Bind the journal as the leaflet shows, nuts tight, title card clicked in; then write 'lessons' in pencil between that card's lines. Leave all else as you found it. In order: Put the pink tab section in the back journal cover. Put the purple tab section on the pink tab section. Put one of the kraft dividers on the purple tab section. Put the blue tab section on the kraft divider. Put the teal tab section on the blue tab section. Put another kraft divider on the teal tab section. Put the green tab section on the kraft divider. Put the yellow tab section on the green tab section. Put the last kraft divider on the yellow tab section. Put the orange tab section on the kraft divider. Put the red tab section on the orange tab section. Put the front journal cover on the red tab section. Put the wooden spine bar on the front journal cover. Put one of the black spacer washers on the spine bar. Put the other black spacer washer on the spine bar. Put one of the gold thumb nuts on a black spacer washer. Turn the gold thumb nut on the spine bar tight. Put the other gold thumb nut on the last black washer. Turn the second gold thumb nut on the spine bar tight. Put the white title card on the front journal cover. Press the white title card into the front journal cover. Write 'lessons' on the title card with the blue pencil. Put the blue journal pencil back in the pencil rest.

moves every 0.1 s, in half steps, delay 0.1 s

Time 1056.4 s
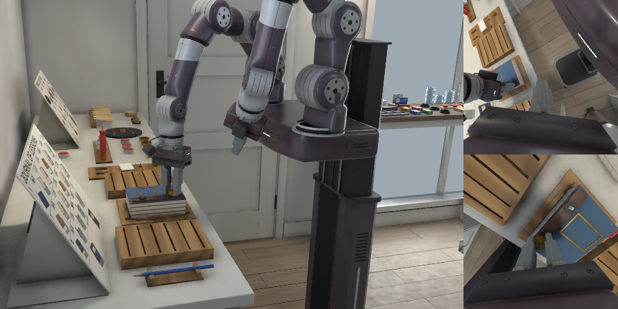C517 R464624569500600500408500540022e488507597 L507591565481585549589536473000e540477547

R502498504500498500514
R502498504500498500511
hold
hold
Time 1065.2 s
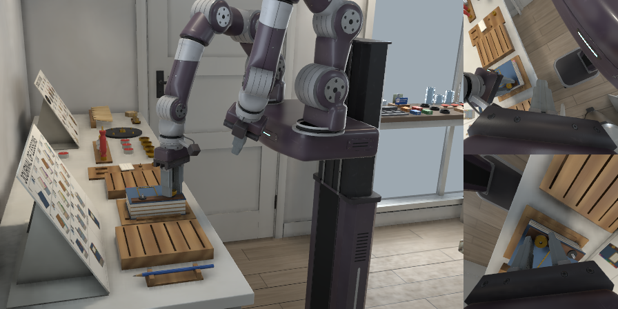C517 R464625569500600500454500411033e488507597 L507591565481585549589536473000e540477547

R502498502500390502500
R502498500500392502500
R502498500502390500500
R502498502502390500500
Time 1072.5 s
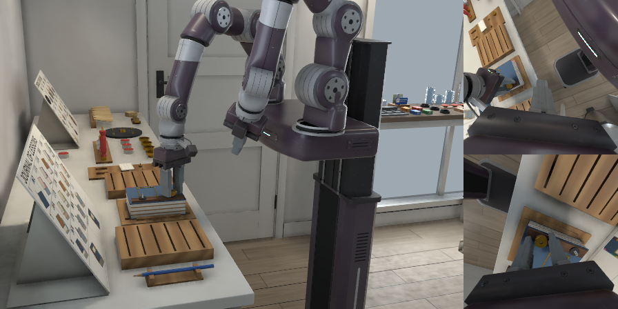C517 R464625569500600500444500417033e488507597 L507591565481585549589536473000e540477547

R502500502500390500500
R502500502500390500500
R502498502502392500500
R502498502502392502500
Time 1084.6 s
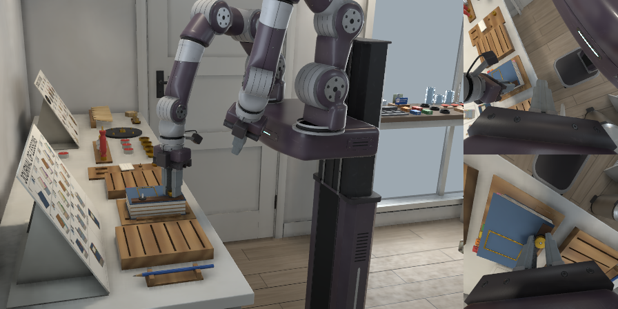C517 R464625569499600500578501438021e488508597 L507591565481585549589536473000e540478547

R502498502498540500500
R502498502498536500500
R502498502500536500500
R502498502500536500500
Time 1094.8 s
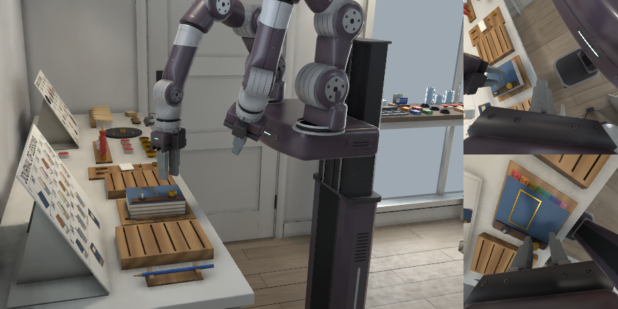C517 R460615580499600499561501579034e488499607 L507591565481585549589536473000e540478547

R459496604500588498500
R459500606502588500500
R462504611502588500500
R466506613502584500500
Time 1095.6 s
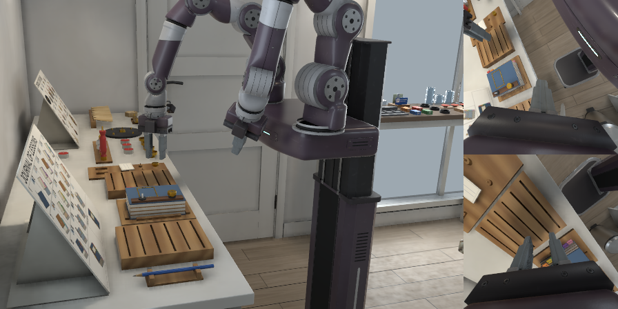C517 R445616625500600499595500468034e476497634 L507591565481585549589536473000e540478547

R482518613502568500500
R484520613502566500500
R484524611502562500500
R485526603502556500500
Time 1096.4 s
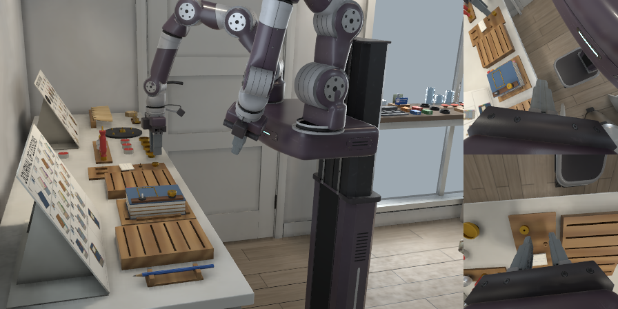C517 R439626668500600499537499407034e470506661 L507591566481585549589536473000e540478547

R492534535502510500500
R493536529
R496528520
R499512508
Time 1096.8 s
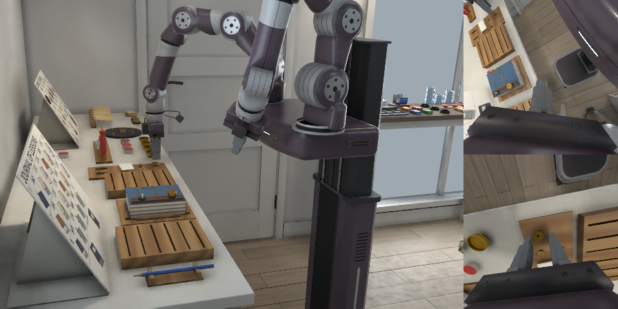C517 R437633677500600499529499404034e467513667 L507591566481585549589536473000e540478547

hold
hold
hold
hold
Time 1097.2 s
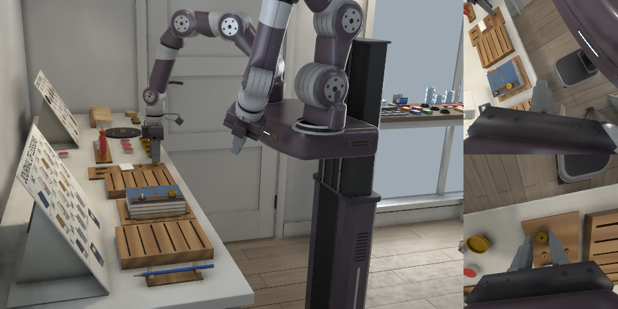C517 R437635678500600500529500404034e466515667 L507591566481585549589536473000e540478547

R502498498
R502498496
hold
hold
hold
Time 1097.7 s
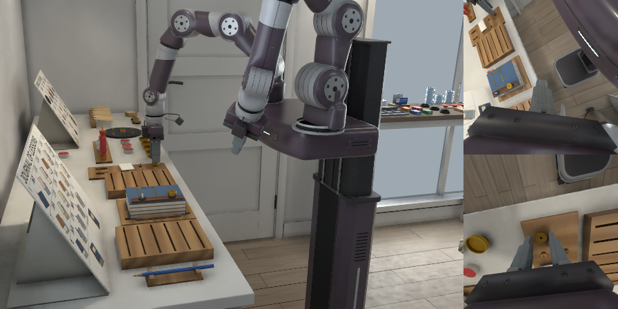C517 R437635677500600500529500404034e466514667 L507591566481585549589536473000e540478547

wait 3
R502500500
R502504500
R502508498
R502508498
R502508498
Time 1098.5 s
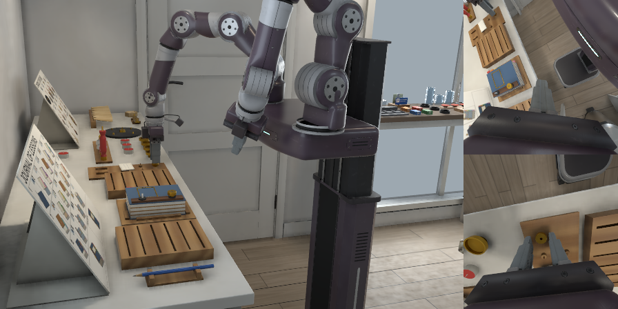C517 R437636677500600500529500404034e466515667 L507591566481585549589536473000e540478547

R502506500
R502506500
R502508500
R502508498
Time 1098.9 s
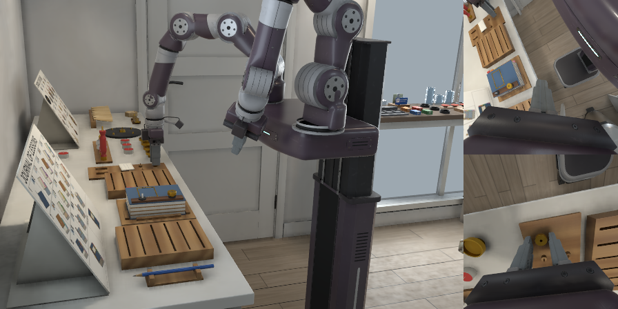C517 R437638677500600500529500404034e465517667 L507591566481585549589536473000e540478547

R502506498
R502504498
hold
hold
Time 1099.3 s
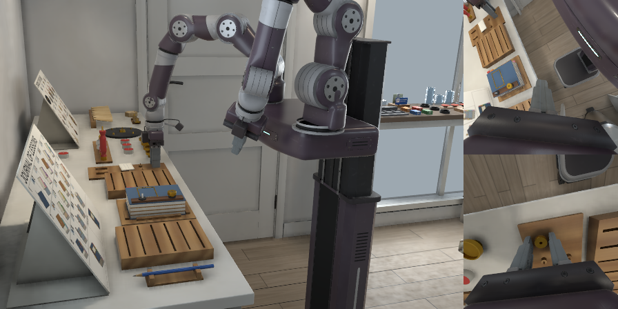C517 R437640677500600500529500404034e465519668 L507591566481585549589536473000e540478547

R502498500
hold
R502498500500500500474
hold
hold
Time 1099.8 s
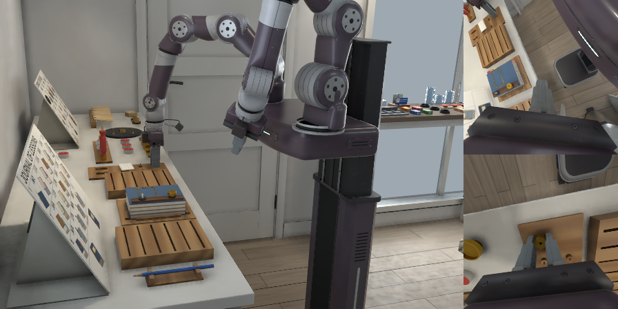C517 R437640677500600500529500404022e464519668 L507591566481585549589536473000e540478547

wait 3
R502486498
R502464498
R503450486
R506448464
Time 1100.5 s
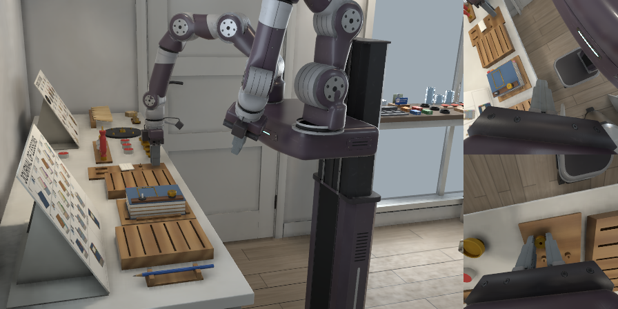C517 R436637677500600500529500404022e466516667 L506591566481585549589536473000e540478547

R508454443
R508462424
R509466408
R511468393
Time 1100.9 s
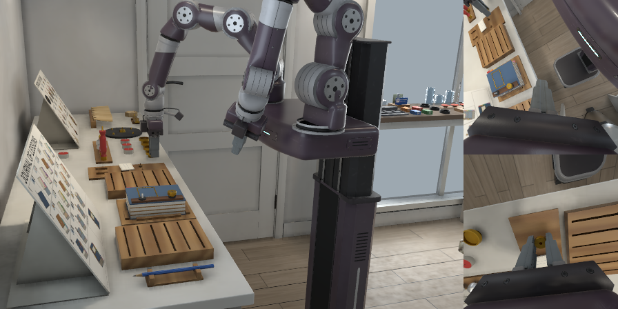C517 R437627666500600500529500404022e468507659 L507591566481585549589536473000e540478547

R512470385
R513472379
R513474379
R511476378
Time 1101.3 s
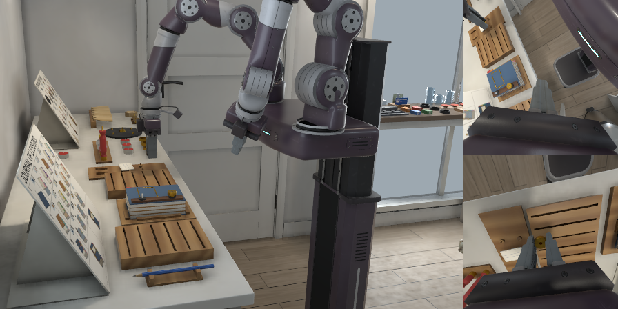C517 R439621643500600501529501404022e471501643 L507591565481585549589536473000e540477547

R510478380
R511480378
R511484378
R513488379
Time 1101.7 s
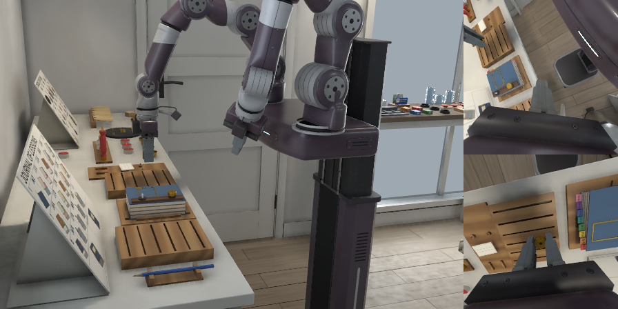C517 R440617617500600501529501404022e475499628 L507591565481585549589536473000e540477547

R511490376
R511494378
R511496376
R512498383
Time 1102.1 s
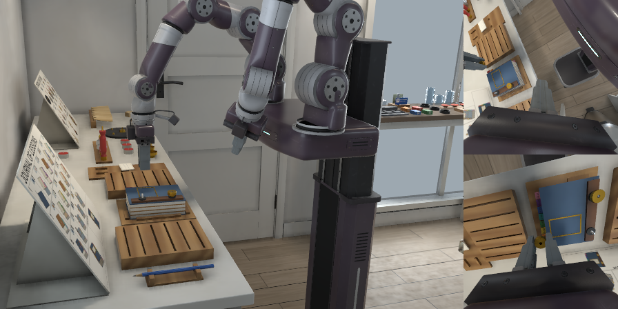C517 R441615591500600501529501404022e478502613 L507591565481585549589536473000e540477548

R511500395
R507502416
R505506436
R504512458
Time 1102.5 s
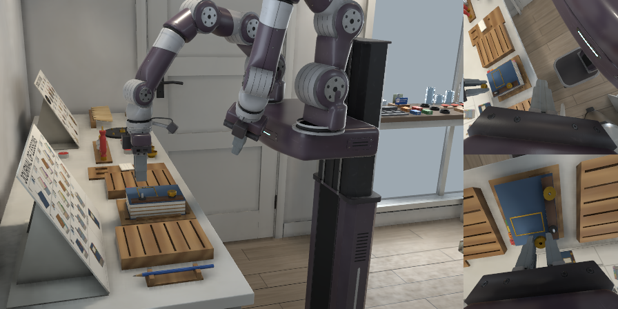C517 R443615569500600501529501404022e480508601 L507591565481585549589536473000e541477548

R503512474
hold
hold
hold
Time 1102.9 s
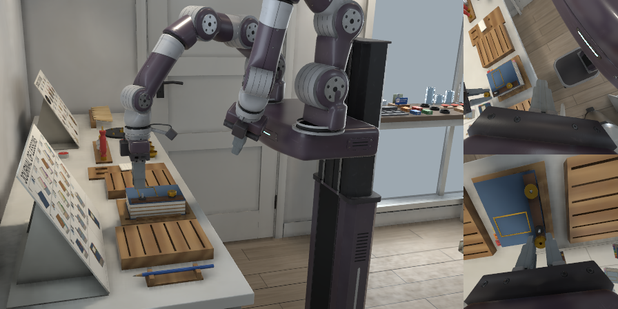C517 R443617562500600501529501404022e480512598 L507591565481585549589536473000e541477548

hold
hold
R502498504
hold
hold
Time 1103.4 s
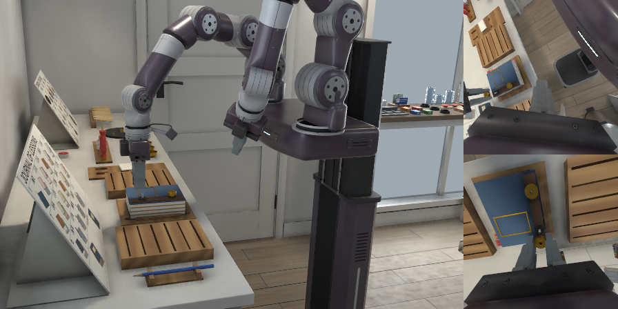C517 R443617563500600500529500404022e480512598 L507591565481585549589536473000e541477547

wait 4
R502500502
R504504504
R506506505
R506508503
R506508503
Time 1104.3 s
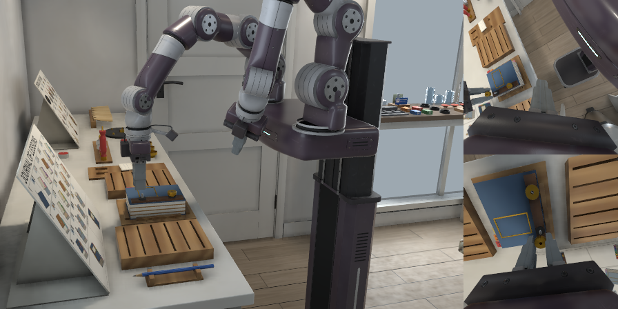C517 R443618563500600500529500404022e480512598 L507591565481585549589536473000e541477547

R508506505
R508506505
R506506503
R504508502
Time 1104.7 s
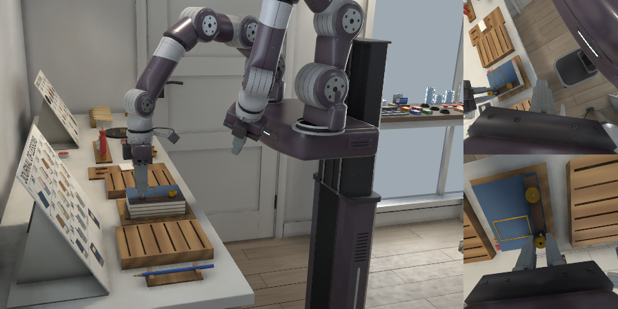C517 R445620563500600500529500404022e480513598 L507591565481585549589536473000e541477547

R502508502
R502508502
R502508502
R502508502
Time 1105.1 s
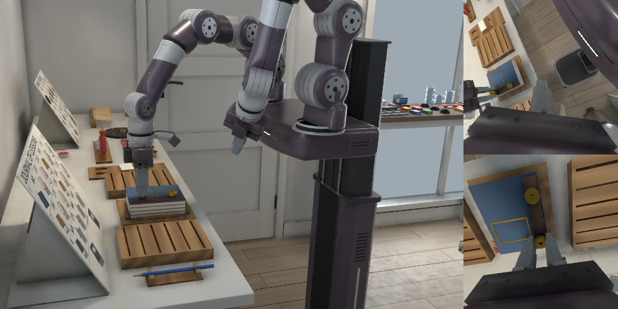C517 R445622564500600500529500404022e480514597 L507591565481585549589536473000e541477547

R502510502
R502508502
hold
hold
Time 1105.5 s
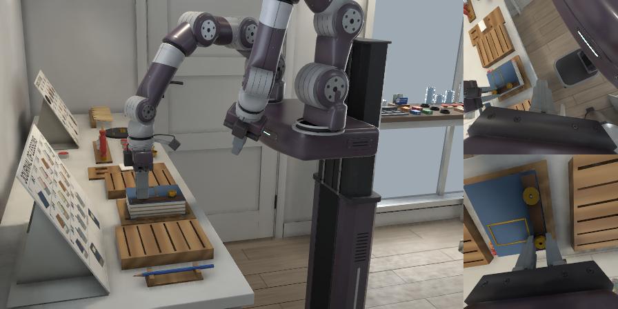C517 R445625563500600500529500404022e479516597 L507591565481585549589536473000e541477548

hold
hold
hold
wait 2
R502500502500544500500
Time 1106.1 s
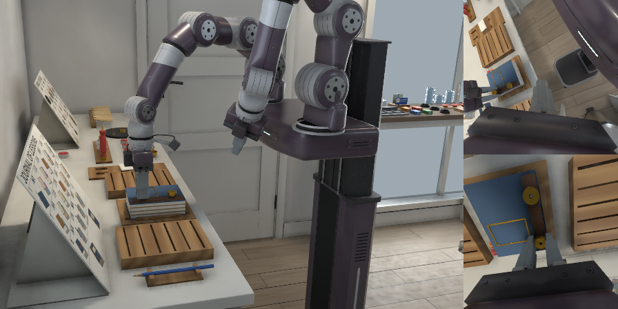C517 R445625563500600500529500404022e479516597 L507591565481585549589536473000e541477547

R502500502498588500500
R502500502498604500500
R502500502498604500500
R502500502498604500500
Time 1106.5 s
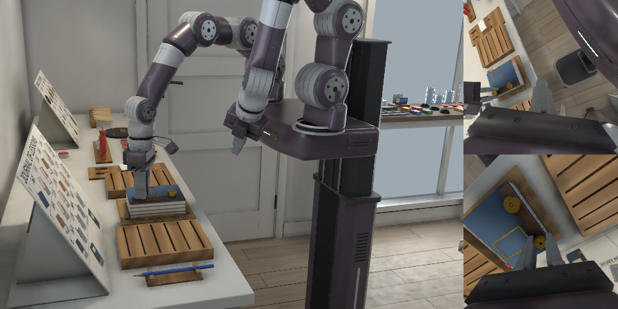C517 R445625563500600500479500402022e479516597 L507591565481585549589536473000e541477547

R502500502498604500500
R502500502498604500500
R502500502498606500500
R502500502498606500500
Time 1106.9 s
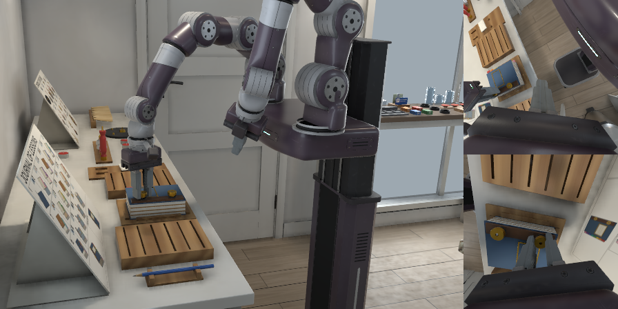C517 R445625563500600500416500445022e479516597 L507591565481585549589536473000e541477547

R502500502498604500500
R502500502498606500500
R500500502498598500500
R500500502500560500500
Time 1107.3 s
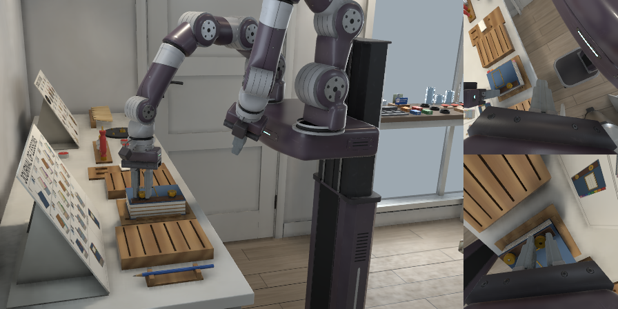C517 R445625563500600500402500521022e479516597 L507591565481585549589536473000e541477547

R500500502500522500500
hold
hold
hold
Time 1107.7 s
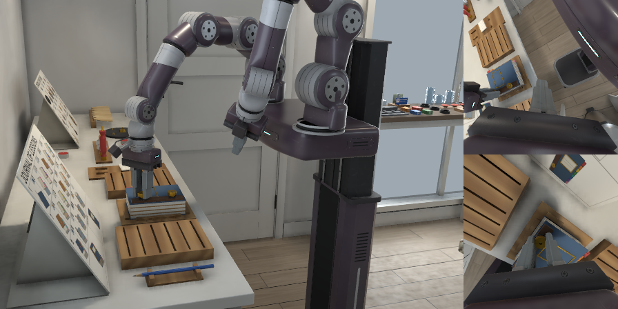C517 R445625563500600500412500547022e479516597 L507591565481585549589536473000e540478547

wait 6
R500500502500500500514
R500500502500500500511
hold
hold
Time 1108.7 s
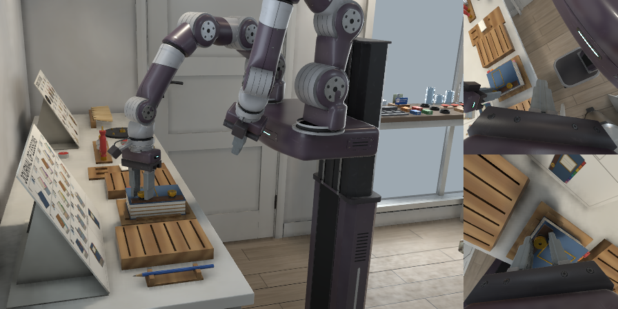C517 R445625564500600500412500547033e479516597 L507591565481585549589536473000e540478547

R502496502
R502494502
R502494502500474500500
R502496502500432500500
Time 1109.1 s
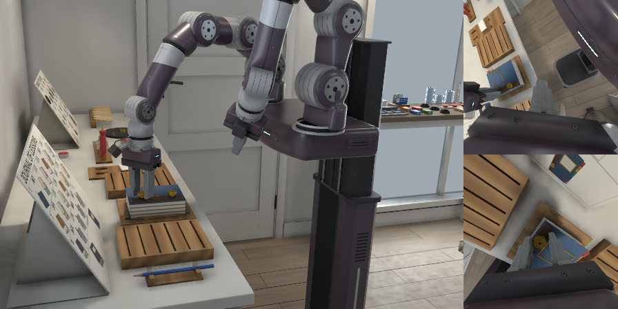C517 R445624564500600500411500545033e479516597 L507591565481585549589536473000e541477548

R502498502500402500500
R502498502500392500500
R502498502500390500500
R502498502500392502500
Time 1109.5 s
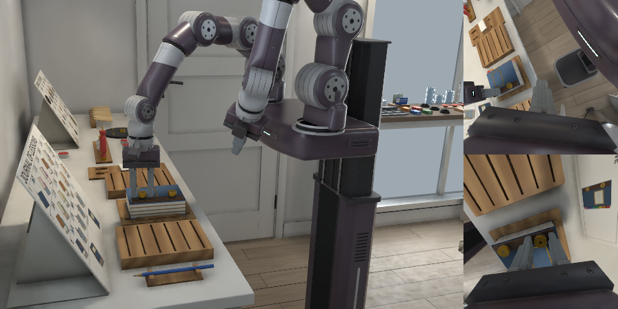C517 R445624564500600500403500475033e479516597 L507591565481585549589536473000e541477547

R502498502500392502500
R502498502500390500500
R502498502500392500500
R500498502500392500500
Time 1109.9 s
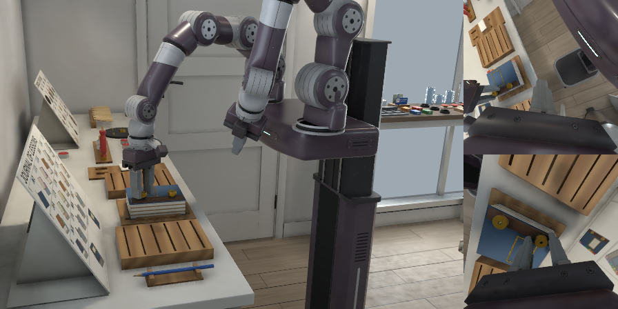C517 R445624564500600500450500413033e480515597 L507591565481585549589536473000e541477547

R500498502500390500500
R502500500502390500500
R502500500502392502500
R502498502500390502500
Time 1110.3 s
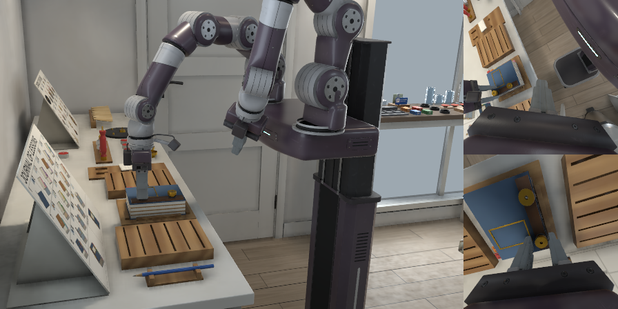C517 R445624564500600500529500404033e479516597 L507591565481585549589536473000e541477547

R502498502500392500500
R502498502500392500500
R502498502500392500500
R500498502500390502500
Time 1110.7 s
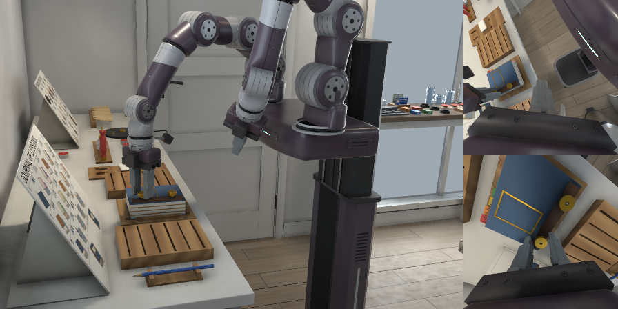C517 R445624564500600500589500454033e479516597 L507591565481585549589536473000e541477547

R500498502500390502500
R502498502500394502500
R502498502502394500500
R502498502502390500500
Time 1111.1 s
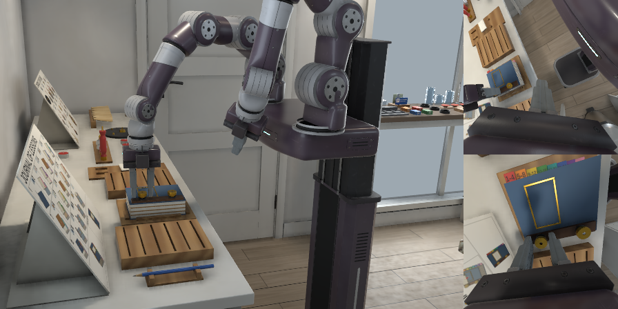C517 R445624564500600500594500533033e479515597 L507591565481585549589536473000e541477547

R502498500500392502500
R502498500500392502500
R502498502500392500500
R500498502500392500500
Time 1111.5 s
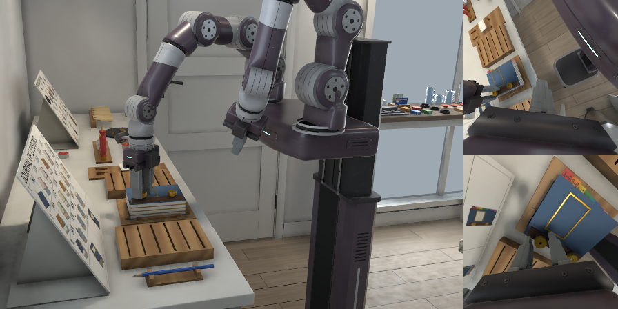C517 R445624564500600500541500591033e480516597 L507591565481585549589536473000e541477547

R500498502500392502500
R502498502500392502500
R502498502500414500500
R502498502500458500500
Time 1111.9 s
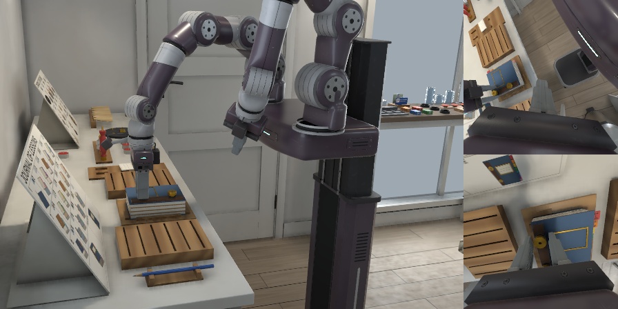C517 R445624564500600500464500593033e480515597 L507591565481585549589536473000e541477547

hold
hold
R502498500500500500474
hold
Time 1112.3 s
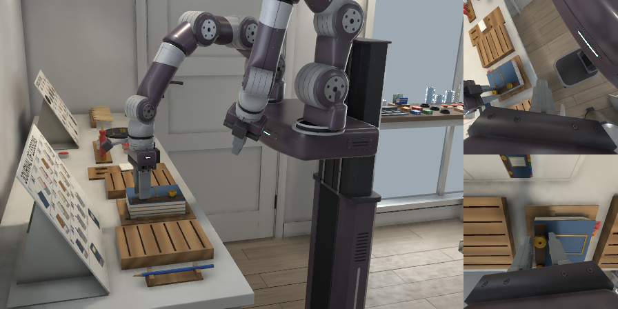C517 R445624564500600500455500589033e480515597 L507591565481585549589536473000e541477547

hold
hold
R500500504498508500500
R500500504498546500500
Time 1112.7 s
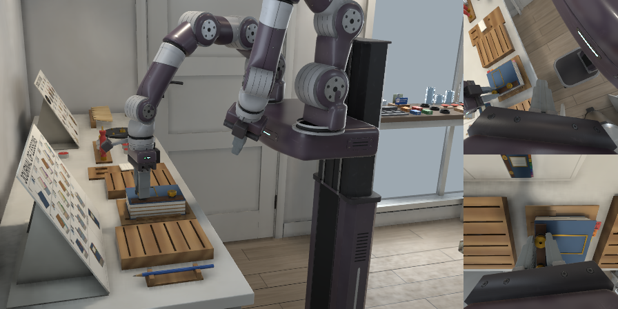C517 R445624563500600500455500589022e480516597 L507591565481585549589536473000e541477547

R500500504500586500500
R500500504500606500500
R500500504498610500500
R500500504498610500500
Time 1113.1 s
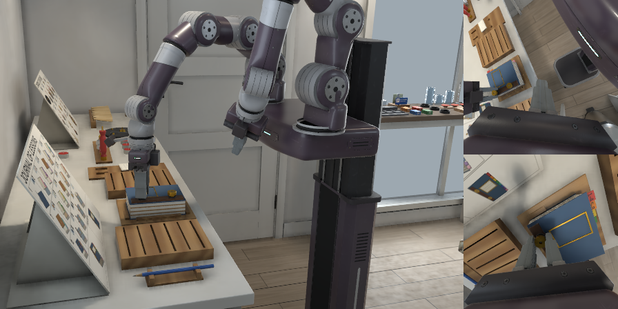C517 R445624563499600500516500599022e480516597 L507591565481585549589536473000e540478547

R502498504498610498500
R502498504498612498500
R502500504500612500500
R502498504500610500500
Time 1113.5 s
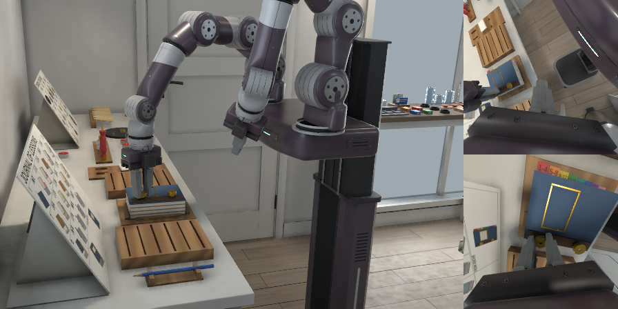C517 R445624563500600499583500556022e479515597 L507591565481585549589536473000e540478547

R502498504500610500500
R502500504500608498500
R502498504500608498500
R502498504498610498500
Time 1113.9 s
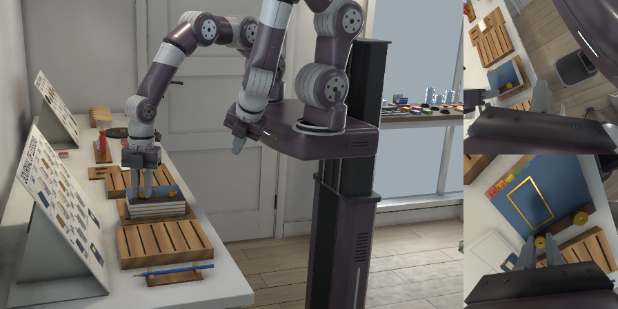C517 R445624563499600500598501479022e480515597 L507591565481585549589536473000e541477547

R502498504498610498500
R502498504498610498500
R502500504500610498500
R502500504498610498500
